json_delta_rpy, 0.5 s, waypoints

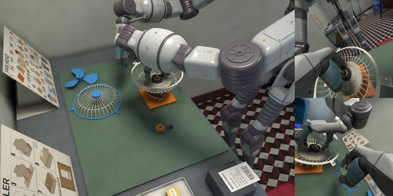R 657 -270 159, 10 18 -98, 55 81 20, 28, tips 21 34 153, 33 82 154, 9 83 154. L 554 -125 133, -1 0 -100, 99 15 -1, 59, tips 21 -18 153, 34 -98 155, 9 -98 155. Base. Camera 943 701 844, -28 -68 -68, -92 40 -2

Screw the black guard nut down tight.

{"right": {"position": {"x": 0.0, "y": -0.2, "z": 0.2}, "grip": 0.24, "thumb": {"thumb_x": 0.2, "thumb_y": 0.5, "thumb_z": 0.0}, "index": {"index_x": 0.0, "index_y": -0.1, "index_z": 0.0}, "middle": {"middle_x": -0.3, "middle_y": 0.3, "middle_z": -0.1}}, "left": {"position": {"x": 0.2, "y": -0.1, "z": -0.2}, "rotation": {"roll": 0.2, "pitch": -0.1, "yaw": 30.3}, "grip": 0.49, "thumb": {"thumb_x": 0.0, "thumb_y": -0.1, "thumb_z": 0.0}, "index": {"index_x": 0.0, "index_y": 0.3, "index_z": 0.0}, "middle": {"middle_x": 0.0, "middle_y": 0.2, "middle_z": -0.1}}, "base": {"forward": 0.0, "left": 0.1, "turn_left": 0.0}}
